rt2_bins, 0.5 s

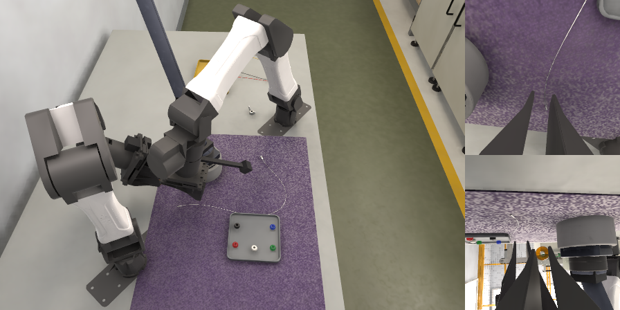R -25 -137 60, 54 60 -59, -79 60 -12, 13. L 71 -87 41, -17 -14 -98, 57 -82 2, 18. Camera 456 -416 768, -42 50 -76, 77 64 0

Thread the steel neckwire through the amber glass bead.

0 128 128 128 128 128 128 217 127 126 114 129 133 119 194
